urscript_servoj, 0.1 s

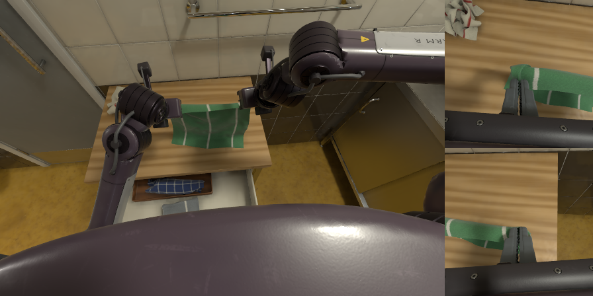R joints 103 51 -103 127 -65 -28 155, 497 -130 361, 58 13 -80, 15 -99 -5, 2. L joints 7 11 -22 128 -8 -98 33, 497 119 342, 58 0 -81, 0 -100 -1, 2. Torso joints 768. Base. Camera 119 -8 785, 47 -5 -88, -11 -99 0
servoj([1.7973, 0.8878, -1.7939, 2.2248, -1.1403, -0.4859, 2.6997]) # right
rq_move(251) # right
servoj([0.1276, 0.1975, -0.3782, 2.2328, -0.1481, -1.7032, 0.5679]) # left
rq_move(249) # left
set_torso([0.768])
set_base([0.000, 0.000, 0.0000])

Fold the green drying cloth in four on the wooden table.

servoj([1.7907, 0.8536, -1.8258, 2.1483, -1.1075, -0.4537, 2.6679]) # right
rq_move(248) # right
servoj([0.1489, 0.1714, -0.3633, 2.1614, -0.1486, -1.6860, 0.5423]) # left
rq_move(248) # left
